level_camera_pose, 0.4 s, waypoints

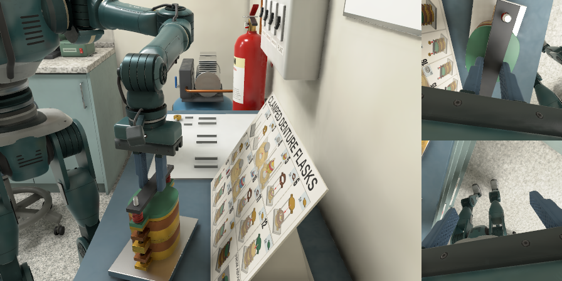R -447 122 488, 0 100 0, -76 0 -65, 110. L -111 345 538, -1 100 -2, -97 0 26, 25. Base. Camera 1347, 0 43 90, 100 0 0
R388531372500600500424500435110 L472586385499600498403500526025 B500500500

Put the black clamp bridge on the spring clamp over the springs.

R388530372 L472586385499600498403500526041
